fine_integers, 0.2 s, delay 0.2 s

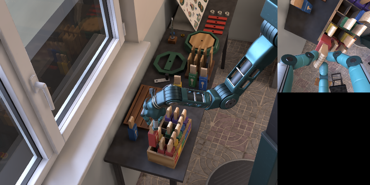R 190 492 275, 7 6 -100, -75 -65 -9, 16, tips 0 -20 153, 12 7 151, -13 7 151. Base. Camera -703 859 1527, 64 -23 -73, -42 -90 -9
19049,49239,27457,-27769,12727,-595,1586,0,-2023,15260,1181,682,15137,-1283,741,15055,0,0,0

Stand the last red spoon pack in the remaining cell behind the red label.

19216,49055,26146,-27907,12787,-415,78,0,-324,14360,579,-519,14602,-1183,-159,14754,1,-1,2
